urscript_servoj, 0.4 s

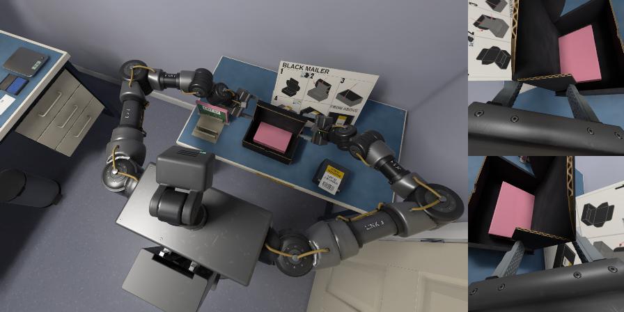R joints 103 55 -116 110 -24 6 29, 578 -210 176, 37 66 -66, 74 23 64, 80. L joints 88 32 -93 109 -38 -15 -139, 577 20 175, 38 -65 -66, -74 22 -64, 75. Torso joints 768. Base. Camera 51 -117 1023, 31 15 -94, 39 -92 -2
servoj([1.7894, 0.9536, -2.0235, 1.9218, -0.4210, 0.1025, 0.5005]) # right
rq_move(69) # right
servoj([1.5378, 0.5525, -1.6291, 1.9053, -0.6671, -0.2645, -2.4178]) # left
rq_move(80) # left
set_torso([0.768])
set_base([0.000, 0.000, 0.0000])

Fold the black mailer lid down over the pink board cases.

servoj([1.7740, 1.0180, -2.0249, 1.9896, -0.4517, 0.2313, 0.4475]) # right
rq_move(141) # right
servoj([1.5069, 0.6018, -1.6231, 1.9302, -0.6524, -0.0528, -2.5303]) # left
rq_move(138) # left
